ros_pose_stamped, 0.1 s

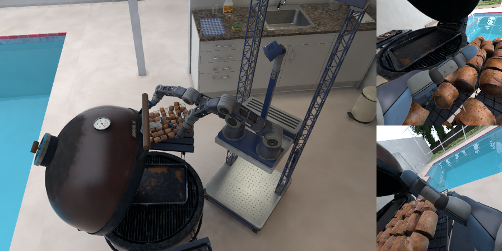R 410 -746 399, 68 69 -25, 62 -72 -32, 81, tips 101 10 46, 23 120 81, 1 94 105, -8 46 102. L 438 -466 375, 2 -57 -82, -90 -37 23, 23, tips 101 -10 46, 17 -55 105, 5 -37 100, -8 -30 85. Camera 1501 473 2016, -53 -42 -74, -62 79 0
right_pose: {position: {x: 0.4104, y: -0.7460, z: 0.3991}, orientation: {x: -0.771, y: -0.180, z: -0.515, w: 0.329}}
right_gripper: {position: 0.0806}
right_thumb: {thumb_x: 0.1007, thumb_y: 0.0100, thumb_z: 0.0457}
right_index: {index_x: 0.0226, index_y: 0.1203, index_z: 0.0809}
right_middle: {middle_x: 0.0006, middle_y: 0.0944, middle_z: 0.1047}
right_ring: {ring_x: -0.0076, ring_y: 0.0459, ring_z: 0.1018}
left_pose: {position: {x: 0.4377, y: -0.4657, z: 0.3748}, orientation: {x: 0.812, y: -0.503, z: 0.166, w: 0.245}}
left_gripper: {position: 0.0234}
left_thumb: {thumb_x: 0.1007, thumb_y: -0.0099, thumb_z: 0.0460}
left_index: {index_x: 0.0172, index_y: -0.0547, index_z: 0.1053}
left_middle: {middle_x: 0.0049, middle_y: -0.0372, middle_z: 0.1002}
left_ring: {ring_x: -0.0080, ring_y: -0.0302, ring_z: 0.0849}

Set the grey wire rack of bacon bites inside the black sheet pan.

right_pose: {position: {x: 0.4106, y: -0.7459, z: 0.4010}, orientation: {x: -0.771, y: -0.185, z: -0.516, w: 0.325}}
right_thumb: {thumb_x: 0.1008, thumb_y: 0.0095, thumb_z: 0.0453}
right_index: {index_x: 0.0227, index_y: 0.1202, index_z: 0.0810}
right_middle: {middle_x: 0.0056, middle_y: 0.0894, middle_z: 0.1057}
right_ring: {ring_x: -0.0072, ring_y: 0.0445, ring_z: 0.1011}
left_pose: {position: {x: 0.4375, y: -0.4653, z: 0.3783}, orientation: {x: 0.812, y: -0.504, z: 0.165, w: 0.244}}
left_gripper: {position: 0.0219}
left_thumb: {thumb_x: 0.1013, thumb_y: -0.0099, thumb_z: 0.0460}
left_index: {index_x: 0.0169, index_y: -0.0506, index_z: 0.1042}
left_middle: {middle_x: 0.0039, middle_y: -0.0391, middle_z: 0.0982}
left_ring: {ring_x: -0.0087, ring_y: -0.0341, ring_z: 0.0842}
